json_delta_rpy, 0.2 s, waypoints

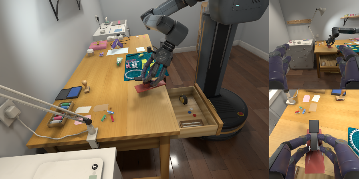R 392 -597 848, 16 -58 -80, -97 -25 -1, 15, tips 22 -17 175, 22 18 176, -22 23 176, -22 -22 175. L 606 59 1080, 6 -100 -7, -99 -6 -9, 151, tips 22 88 176, 22 -88 176, -22 -88 176, -22 88 176. Camera 1041 -625 1261, -81 -6 -58, 2 99 -13

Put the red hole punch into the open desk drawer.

{"right": {"position": {"x": 11.5, "y": 99.6, "z": 0.0}, "rotation": {"roll": 2.2, "pitch": 0.7, "yaw": -3.8}, "grip": 0.01, "thumb": {"thumb_x": 0.0, "thumb_y": 24.1, "thumb_z": -11.6}, "index": {"index_x": 0.0, "index_y": -33.2, "index_z": -17.2}, "middle": {"middle_x": 0.0, "middle_y": -35.0, "middle_z": -16.6}, "ring": {"ring_x": 0.0, "ring_y": 35.1, "ring_z": -16.4}}, "left": {"position": {"x": 0.0, "y": 0.3, "z": 0.0}}}
